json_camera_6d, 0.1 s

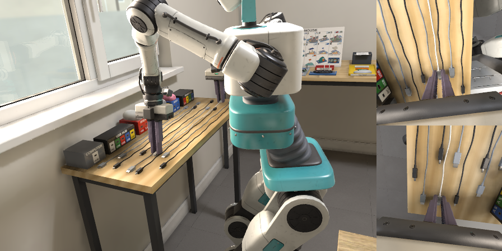R 174 -137 1595, 14 88 45, -89 -9 45, 12. L -113 87 1075, 3 97 25, 90 8 -44, 12. Base. Camera 471, -9 -93 -36
{"right": {"position": [0.174, -0.137, 1.595], "rotation": [-0.438, 0.465, -0.769, -0.888, -0.088, 0.452], "gripper": 0.012}, "left": {"position": [-0.113, 0.087, 1.075], "rotation": [0.443, -0.238, 0.864, 0.896, 0.080, -0.437], "gripper": 0.012}, "base": [0.000, 0.000, 0.000]}

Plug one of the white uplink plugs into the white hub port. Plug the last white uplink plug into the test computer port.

{"right": {"position": [0.168, -0.181, 1.577], "rotation": [-0.385, 0.470, -0.794, -0.913, -0.070, 0.401], "gripper": 0.000}, "left": {"position": [-0.117, 0.050, 1.060], "rotation": [0.468, -0.219, 0.856, 0.883, 0.090, -0.460], "gripper": 0.000}, "base": [0.000, 0.000, 0.000]}
